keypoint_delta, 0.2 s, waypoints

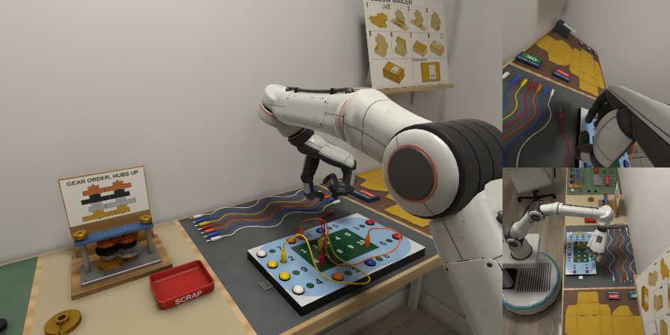R 195 342 736, 2 100 -3, 99 -2 15, 8, tips 25 45 155, 25 88 157, 8 62 105, -14 57 94, -30 56 85. Base. Camera 419, -1 31 95, 100 3 0

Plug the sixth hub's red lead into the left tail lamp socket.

R509504512497500523497500515t500500500i500500500m500500500r500500500l500500500 B500500500
